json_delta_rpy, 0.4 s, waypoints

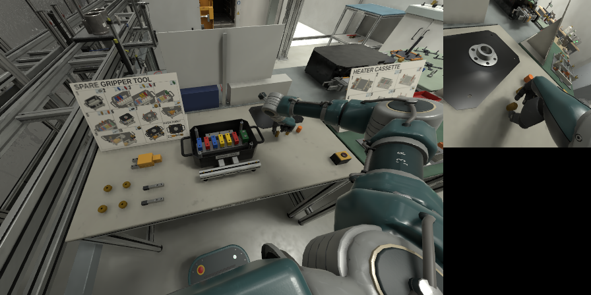R 539 -449 887, 0 1 -100, 9 -100 -1, 15, tips 15 26 124, 15 68 125, 6 43 75, -10 40 66, -21 39 60. Base. Head -17 52. Camera 125 -27 1422, 59 -18 -79, -29 -96 0

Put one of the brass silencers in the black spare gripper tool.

{"arm": {"position": {"x": -0.6, "y": 0.7, "z": -9.8}, "rotation": {"roll": 0.0, "pitch": -0.1, "yaw": 0.0}, "grip": 0.06, "thumb": {"thumb_x": 0.1, "thumb_y": 6.4, "thumb_z": 0.0}, "index": {"index_x": 0.1, "index_y": -6.1, "index_z": 0.0}, "middle": {"middle_x": -0.1, "middle_y": 0.0, "middle_z": 0.4}, "ring": {"ring_x": 0.0, "ring_y": 0.0, "ring_z": 0.3}, "little": {"little_x": 0.2, "little_y": 0.0, "little_z": 0.3}}, "base": {"forward": 0.0, "left": -0.1, "turn_left": 0.0}}
